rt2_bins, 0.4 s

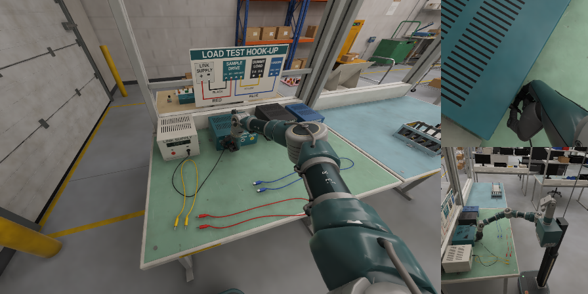R 723 -209 42, 21 71 -67, 6 -70 -71, 0, tips 19 36 106, 19 56 108, 7 45 63, -10 43 56, -22 42 50. Base. Head -16 42. Camera 135 -27 606, 71 -20 -67, -27 -96 0

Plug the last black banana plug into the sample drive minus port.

0 129 124 131 128 128 128 244 128 121 131 127 134 131 128 128 128 128 128 128 128 128 128 128 128 128 128 128
